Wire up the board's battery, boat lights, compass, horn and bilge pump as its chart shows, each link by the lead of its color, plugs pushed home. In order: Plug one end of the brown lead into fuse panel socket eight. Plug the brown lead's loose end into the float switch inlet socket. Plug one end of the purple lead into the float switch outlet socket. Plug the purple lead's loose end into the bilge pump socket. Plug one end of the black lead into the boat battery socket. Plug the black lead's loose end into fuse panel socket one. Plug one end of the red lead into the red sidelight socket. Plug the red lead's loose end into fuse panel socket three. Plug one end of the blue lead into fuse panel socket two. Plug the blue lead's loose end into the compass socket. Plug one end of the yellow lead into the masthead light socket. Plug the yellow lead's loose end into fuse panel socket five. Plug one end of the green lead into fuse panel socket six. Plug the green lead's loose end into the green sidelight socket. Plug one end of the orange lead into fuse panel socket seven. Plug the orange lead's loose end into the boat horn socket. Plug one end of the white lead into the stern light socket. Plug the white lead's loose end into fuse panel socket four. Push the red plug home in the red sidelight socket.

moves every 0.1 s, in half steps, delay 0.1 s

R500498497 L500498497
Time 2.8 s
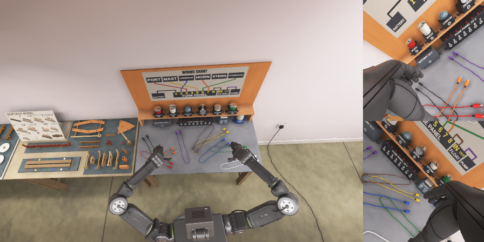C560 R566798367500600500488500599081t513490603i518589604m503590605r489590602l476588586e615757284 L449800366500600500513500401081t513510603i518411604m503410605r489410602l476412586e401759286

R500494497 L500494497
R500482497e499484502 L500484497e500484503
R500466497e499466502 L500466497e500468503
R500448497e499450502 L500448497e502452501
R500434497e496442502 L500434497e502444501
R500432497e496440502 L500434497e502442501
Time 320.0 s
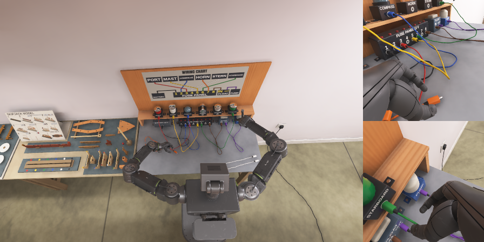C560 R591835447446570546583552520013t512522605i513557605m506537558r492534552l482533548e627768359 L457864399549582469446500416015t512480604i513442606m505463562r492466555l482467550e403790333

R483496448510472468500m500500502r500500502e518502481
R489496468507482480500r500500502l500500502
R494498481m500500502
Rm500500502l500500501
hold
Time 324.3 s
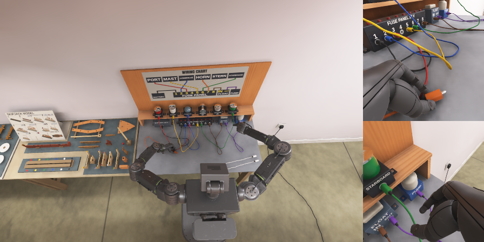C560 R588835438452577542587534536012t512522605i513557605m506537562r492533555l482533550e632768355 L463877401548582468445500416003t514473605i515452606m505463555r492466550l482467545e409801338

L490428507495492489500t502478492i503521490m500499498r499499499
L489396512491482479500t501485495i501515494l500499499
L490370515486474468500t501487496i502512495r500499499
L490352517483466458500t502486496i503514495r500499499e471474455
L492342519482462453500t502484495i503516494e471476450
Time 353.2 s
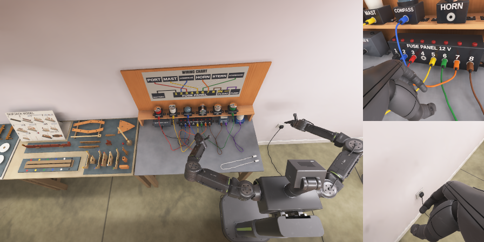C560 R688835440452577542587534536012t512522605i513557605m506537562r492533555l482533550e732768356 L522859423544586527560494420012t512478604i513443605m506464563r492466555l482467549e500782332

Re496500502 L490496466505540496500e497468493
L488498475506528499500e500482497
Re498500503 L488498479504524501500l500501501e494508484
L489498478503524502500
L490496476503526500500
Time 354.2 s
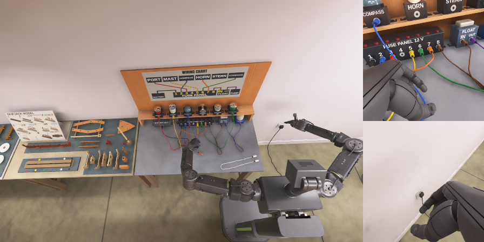C560 R688835440452577542587534536012t512522605i513557605m506537562r492533555l482533550e732768356 L515860407554584500506495400012t512478604i513443605m506464563r492466555l482468550e496785320

L476506429507582493500
L481514440505568493500
L486524454502550497500e514538529
L494526471500532497500
L497520483498518499500
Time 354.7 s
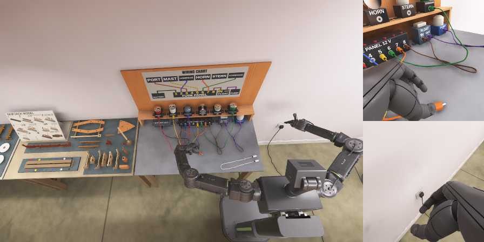C560 R688835440452577542587534536012t512522605i513557605m506537562r492533555l482533550e732768356 L511862395552582477460500408012t512478604i513443605m506464563r492466555l482468550e498790324

hold
hold
hold
hold
L507506500t500502500i500499500
L514514505
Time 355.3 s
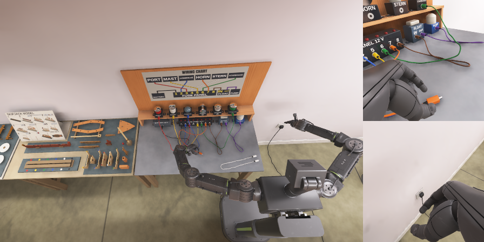C560 R688835440452577542587534536012t512522605i513557605m506537562r492533555l482533550e732768356 L510865394551582474455500411012t512478604i513443605m506464563r492466555l482468550e499793326

L523528509
L528540512e515534513
L526550511e519544518
L519554508e523550516
L512548504
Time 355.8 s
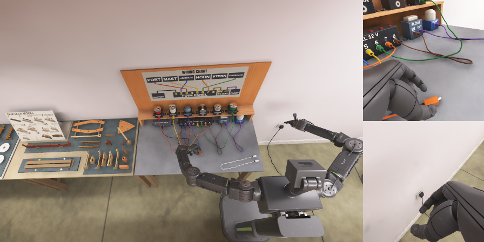C560 R688835440452577542587534536012t512522605i513557605m506537562r492533555l482533550e732768356 L514871396551582474455500411014t512480604i513442605m506464563r492466555l482468550e501797328

L507536500
L504520498
L501508498
hold
hold
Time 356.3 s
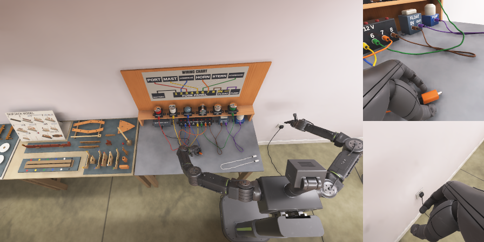C560 R688835440452577542587534536012t512522605i513557605m506537562r492533555l482533550e732768356 L515877396551582474455500411014t512480604i513442605m506464563r492466555l482468550e503803330

hold
Lt500498500i500501500
Lt500496500i500503500
hold
Lt500496500i500503500
Lt500497500i500504500
Lt500497500
Lt500497500i500504500
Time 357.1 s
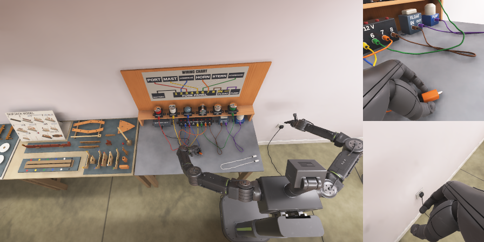C560 R688835440452577542587534536012t512522605i513557605m506537562r492533555l482533550e732768356 L515877396551582474455500411008t513475604i513445605m506464563r492466555l482468550e503803330

Lt500497500i500504500
Lt500497500
Lt500499500i500501500
Lt500495498i501505498m500500498r500500499l500500499
Lt501490497i502510497m500500497r500500497l501500498
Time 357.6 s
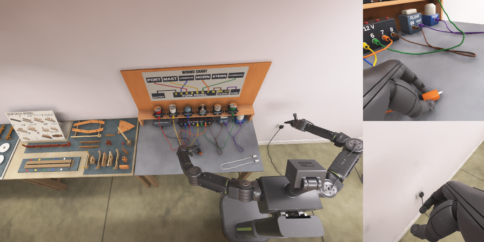C560 R688835440452577542587534536012t512522605i513557605m506537562r492533555l482533550e732768356 L515877396551582474455500411004t513473605i513448606m506464563r492466555l482468550e503803330

Lt501489496i502511496
Lm500500497l501499498
Lt501489496i501511496m500500497r500500498l501500498
Lt501489497r500500498
Lm500500497r500500498l500500498
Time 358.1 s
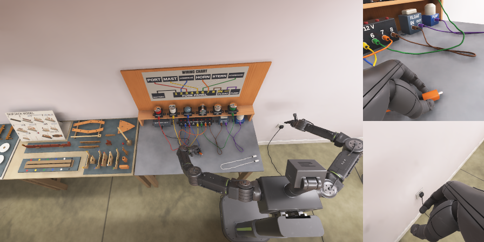C560 R688835440452577542587534536012t512522605i513557605m506537562r492533555l482533550e732768356 L515877396551582474455500411002t513472604i513450605m506463558r492466552l483467548e503803330

hold
Lm500500497r500500498l500500498
L501494498
L497474500e495496489
L493448503500498500500m500499498r500499498l500499499
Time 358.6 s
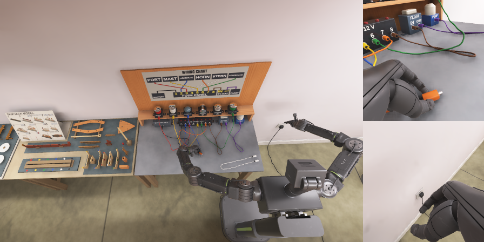C560 R688835440452577542587534536012t512522605i513557605m506537562r492533555l482533550e732768356 L515877396551582474455500411002t513472604i513450605m506463554r492467549l482467545e503803330

L493418510500492500500
L497394522499484502500
L503384548496464502500
L507386576493444503500
L512394597492426501500r500499499l500499499
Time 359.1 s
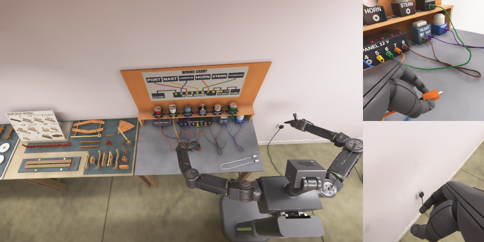C560 R688835440452577542587534536012t512522605i513557605m506537562r492533555l482533550e732768356 L514860401553582479465498406003t513472604i513450605m506462553r492466548l482466544e499796325

L514402605492418501500
L517412605492412501500
L517418600492412501500
L519428594491410499500
L519438587492410497500
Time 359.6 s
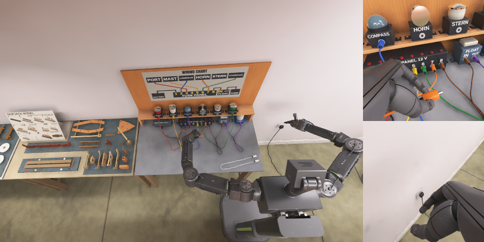C560 R688835440452577542587534536012t512522605i513557605m506537562r492533555l482533550e732768356 L517843422556583503520489403003t513472604i513450605m506462553r492465547l482465543e498788324

L521452578493410495500e514478549
L520464568495410497500e519488553
L520476558495410497500e524496559
L519488550495410497500e529504562
L518502540495408494500
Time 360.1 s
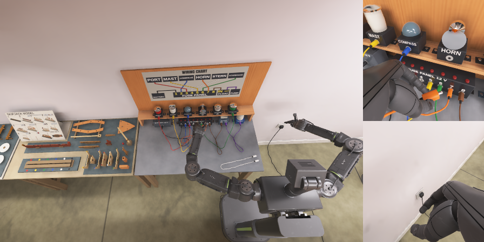C560 R688835440452577542587534536012t512522605i513557605m506537562r492533555l482533550e732768356 L521835437549582530571482431003t513472604i513450605m506462553r492465547l482465543e500785333

L519512533495408494500
L520522527496408492500e548514578
L520528527496412492500e556514581
L516526543497428493500
L512520562498446496500
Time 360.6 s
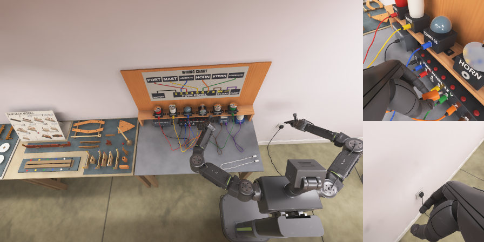C560 R688835440452577542587534536012t512522605i513557605m506537562r492533555l482533550e732768356 L524838445530581551596475484003t513472604i513450605m506462553r492465547l482465543e508787346

L508514569498468499500
L505508562
L502502538
L502500518
hold
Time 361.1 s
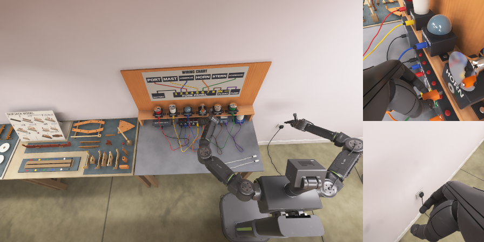C560 R689835440452577542587534536012t512522605i513557605m506537562r492533555l482533550e732768356 L525840457521581555597474502003t513472604i513450605m506462553r492465547l482465543e520789359

hold
hold
hold
hold
hold
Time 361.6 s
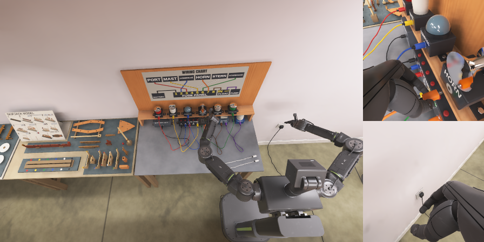C560 R689835440452577542587534536012t512522605i513557605m506537562r492533555l482533550e732768356 L525841457520581555597474502003t513472604i513450605m506462553r492465547l482465543e521790360

hold
hold
L500498497
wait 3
L497500508
L496500517
L496500519
L498500516
L501498513
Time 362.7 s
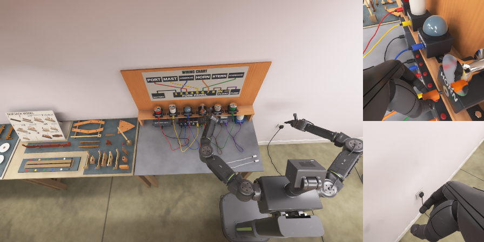C560 R689835440452577542587534536012t512522605i513557605m506537562r492533555l482533550e732768356 L524841460521581555597474502003t513472604i513450605m506462553r492465547l482465543e523790361

L499498512
hold
hold
hold
L502500501t503489496i501510497r499499500
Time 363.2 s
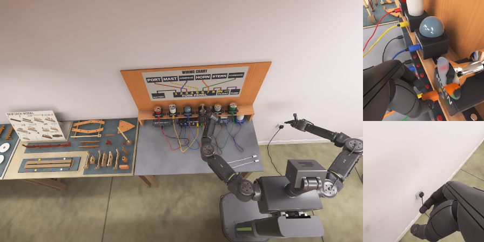C560 R689835440452577542587534536012t512522605i513557605m506537562r492533555l482533550e732768356 L524841461520581555597474502003t512471604i513450605m506462553r492465547l482465543e525790363

hold
hold
hold
L506498502t504487496i503515495
L512498504t505478491i505523489m500500501r500500501
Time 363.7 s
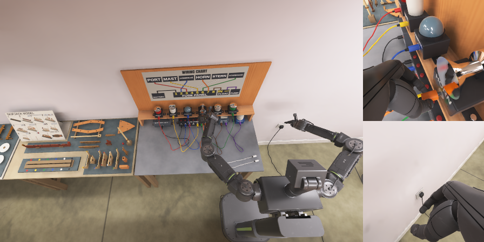C560 R689835440452577542587534536012t512522605i513557605m506537562r492533555l482533550e732768356 L524841462520581555597474502002t512470603i513449605m506462553r491464547l482465543e525790363

L514498508t506473487i506528485
L516496512500500500500r501500500
L512496514i506529485r500500499
L508498513i506528485m500500499
L502500514t504474487i506529485
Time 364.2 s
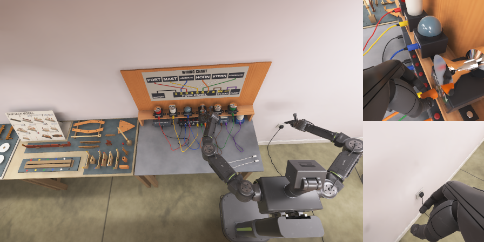C560 R688835440452577542587534536012t512522605i513557605m506537562r492533555l482533550e732768356 L525841462520581555597474503001t514469603i513449605m506462553r492464547l482465543e527790365

L498502516
hold
L502500514
L505500511
L509498509
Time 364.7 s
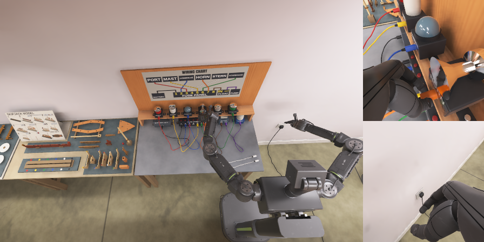C560 R688835440452577542587534536012t512522605i513557605m506537562r492533555l482533550e732768356 L525841464520581554597474503001t512469603i513449605m506462553r491464547l482465543e529790366

hold
hold
L506498502t505481492i505523490
L502498497t502493498i502508498
Lt500501500i500499500
L500496497t500501500
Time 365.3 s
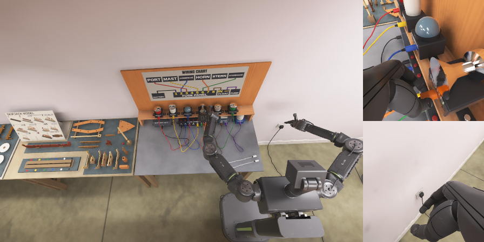C560 R688835440452577542587534536012t512522605i513557605m506537562r492533555l482533550e732768356 L525841464520581555597475503001t512469603i513448606m506462552r491464547l482465543e529790366

L497488490t500502500i500499500
L493474478t500503500i500499500e476482488
L491460457501504498500t500506500i500497499m500500501r500501501l500500501
L490456434500510497500t501506501m500501505r500502503l501502502
L492468414500524493500t501505501i500499500m500502506r500501505l500502504
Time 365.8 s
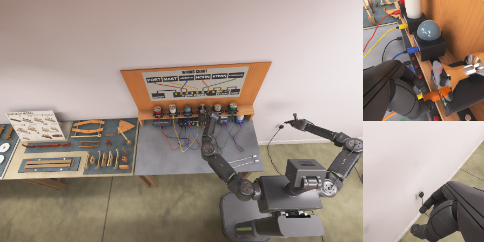C560 R689835440452577542587534535012t512522605i513557605m506537562r492533555l482533550e732768356 L525838462520581555597474502007t511472603i513444606m506462553r491464547l482465543e525788363

L499484401503540490500m499501506l500501503
L506498401502548487500i500501500m499500505r500500502l500500502
L507504410501550488500r500500502l501500501
L509504428501542488500l501500501
L506502446501532491500m500499501r500500502l500500501
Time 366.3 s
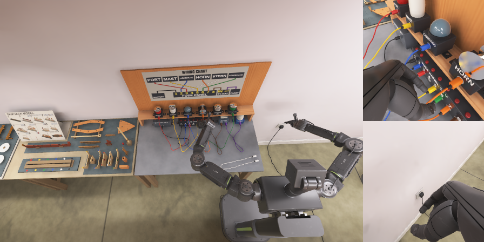C560 R688835440452577542587534536012t512522605i513557605m506537562r492533555l482533550e732768356 L525835445537579549593469480011t512477604i513443605m505464561r492466552l482467547e508786346

L504500466502520494500r500500502l500500501
L502500480500512497500m500500501l500500501
Lm500500501l500500501
Lr500500501l500500501
Ll500500501
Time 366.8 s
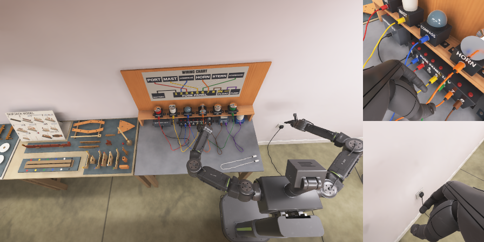C560 R689835440452577542587534536012t512522605i513557605m506537562r492533555l482533550e732768356 L526835438547577544588466466011t512477604i513443605m505464562r492466555l482467549e503786338

Ll501500501
L504500498502502501500t501503500i500498500
L523502495502512504500
L548506487504524508500t500502500
L580510481508540513500e500500500
L604512473511550515500
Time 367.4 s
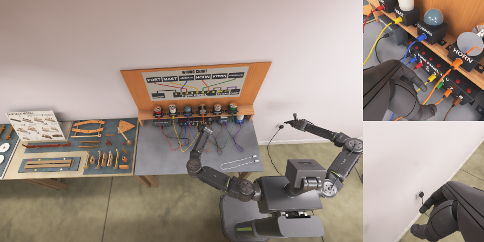C560 R688835440452577542587534536012t512522605i513557605m506537562r492533555l482533550e732768356 L528836437548578541586468461015t513480604i513441605m505463562r492466555l482467550e503786338

L625516466513556516500
L638520458511556515500
L642524448511552512500
L641526443509546511500
L640526437509540509500e515524520
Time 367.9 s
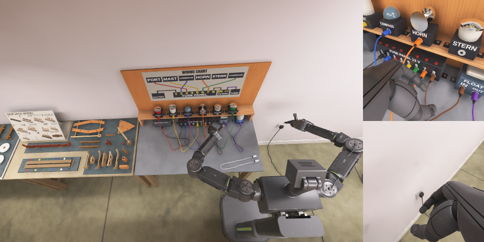C560 R689835440452577542587534536012t512522605i513557605m506537562r492533555l482533550e732768356 L552839430551580530570480432015t513480604i513441605m505463562r492466555l482467550e503788338

L639528432510536507500e520524527
L635528427509532504500e524528529
L634530421509528504500e529534532
L628530416508526503500e533540533
L626530412508524503500e537548534
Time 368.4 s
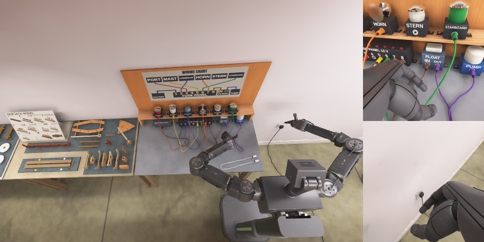C560 R689835440452577542587534536012t512522605i513557605m506537562r492533555l482533550e732768356 L579845417553582522553489416015t513480604i513441605m505463562r492466555l482467550e507793343

L620532406508524503500e542550534
L618534402506522502500
L613534396506522502500
L609534394506520502500
L604536387506520502500e563568525
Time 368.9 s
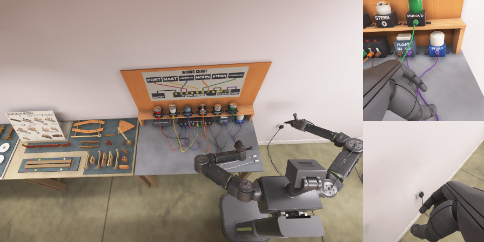C560 R689835440452577542587534536012t512522605i513557605m506537562r492533555l482533550e732768356 L602852398554582518539494408015t512480604i513441605m505463562r492466555l482467550e515803349

L597538387506520502500e567570520
L586538392507518500500e565568512
L573538404504516501500
L554538428504512501500
L536538449
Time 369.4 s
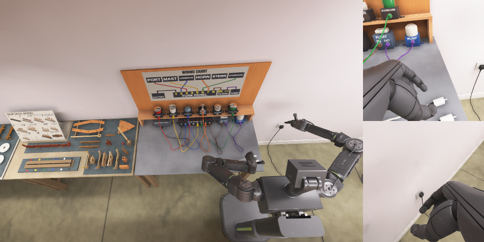C560 R689835440452577542587534536012t512522605i513557605m506537562r492533555l482533550e732768356 L621859377555582515527499404015t512480604i513441605m505463562r492466555l482467550e528817353

L518528471
hold
hold
L500500497500502500500
L500500497
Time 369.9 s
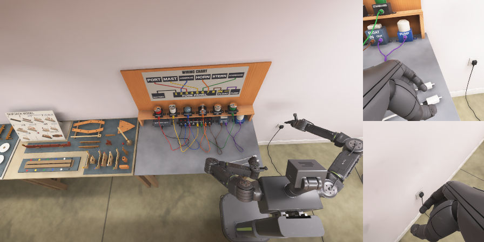C560 R689835440452577542587534536012t512522605i513557605m506537562r492533555l482533550e732768356 L625864371555582514524500403015t512480604i513441605m505463562r492466555l482467550e532823351

hold
L500500500
L501506506
L504516512
L505528521
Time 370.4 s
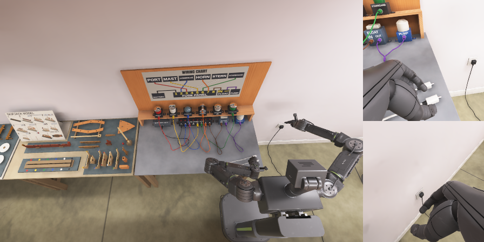C560 R689835440452577542587534536012t512522605i513557605m506537562r492533555l482533550e732768356 L626865371555582513523500403015t512480604i513441605m505463562r492466555l482467550e532823352

L508538527e511504505
L506548526e512506504
L503554520e513510499
L500548510e509512494
L500536503e506510495
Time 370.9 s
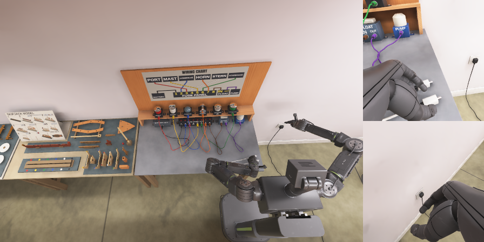C560 R689835440452577542587534536012t512522605i513557605m506537562r492533555l482533550e732768356 L627874376555582513523500403015t512480604i513441605m505463562r492466555l482467550e534824352

L500520500
hold
L498504499
hold
hold
hold
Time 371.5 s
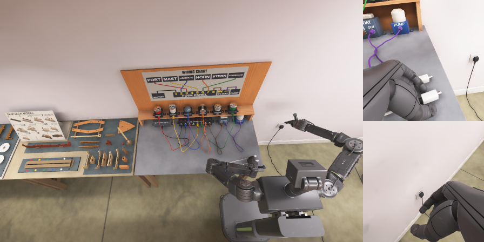C560 R689835440452577542587534536012t512522605i513557605m506537562r492533555l482533550e732768356 L627877377555582513523500403015t513480604i513441605m505463562r492466555l482467550e535825351

hold
Lt500495500i500505500
hold
Li500505500
Lt499496500i500505500
Lt499497500i500505500
Lt499496500i500505500
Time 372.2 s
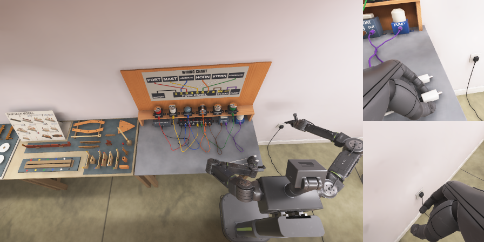C560 R689835440452577542587534536012t512522605i513557605m506537562r492533555l482533550e732768356 L627877377555582513523500403007t513475604i513447606m505463562r492466555l482467550e535825351

Lt500496500i501506500
Lt500499499i501503499
Lt500494498i501507497m500500499r500500499
Lt500490497i501511496m500500497r500500497l500500498
Lt500493498i501506498
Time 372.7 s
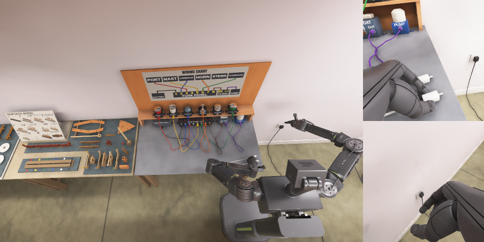C560 R689835440452577542587534536012t512522605i513557605m506537562r492533555l482533550e732768356 L627877377555582513523500403004t513474604i513451605m505463562r492466555l482467550e535825351

Lt500494499i501504499m500500497
Lm500500497r500500498l500500498
Lr500500498
Lm500500498l500499498
hold
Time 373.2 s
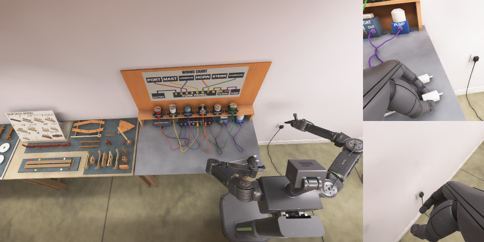C560 R689835440452577542587534536012t512522605i513557605m506537562r492533555l482533550e732768356 L627877377555582513523500403004t513473605i514451606m505463558r492466551l482467546e535825351

hold
L495474497
L490446497
L484410506498496499500e477462518
L476390520495492497500i500505498m500500499r500499499e474448526
L462382547491482496500t501493498i501507498l500500499e468436529
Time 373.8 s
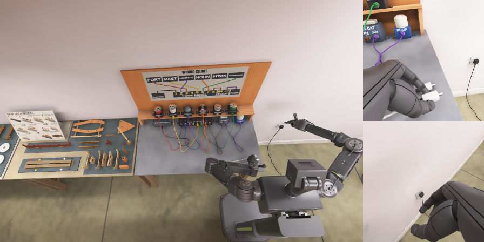C560 R689835440452577542587534536012t512522605i513557605m506537562r492533555l482533550e732768356 L626869377555582513524500403004t513473605i514450606m505463557r492466551l482466546e533823352

L446384572485472494500t501492497i501508497m500500498r500499498l500499499e463428525
L433388595480464493500t501491497i501509497m500500498l500499498e461420521
L426392605479460492500t501490497i501510497m500500498r500499498e459396527
L420398610478458489500t501488496i502511496m500499498e462372529
L415402609476454488500r500499498e463352528
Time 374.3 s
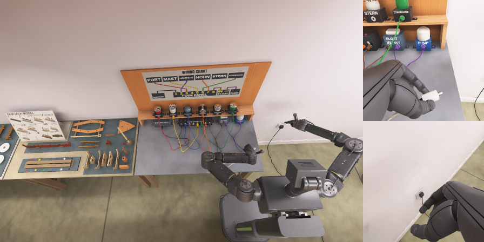C560 R689835440452577542587534536012t512522605i513557605m506537562r492533555l482533550e732768356 L615847393556581515543487411003t513473604i513451605m505463554r492464548l482465544e526809357

L410406613476452485500l500500499e470364515
L406412612477448484500t501489497e473382503
L399422612478444479500e474408492
L392436612476440475500e483440490
L383458611476436471500e483470486
